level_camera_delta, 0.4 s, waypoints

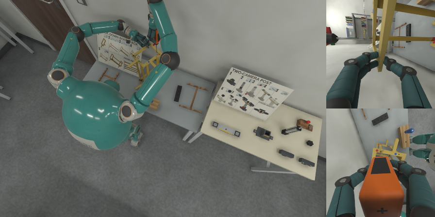R -36 779 731, -1 100 -1, -57 -1 -82, 35, tips 0 -26 145, 12 26 146, -12 26 146. L -106 952 815, 80 25 -54, -21 97 14, 4, tips 0 10 145, 12 -11 146, -12 -11 146. Base. Camera 1295, 1 94 33, 100 -1 0

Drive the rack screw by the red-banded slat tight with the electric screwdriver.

R502500496500500501486t500533484i500471489m500473490 L500500500500500501496t500468479i500525487m500527486 B500500500
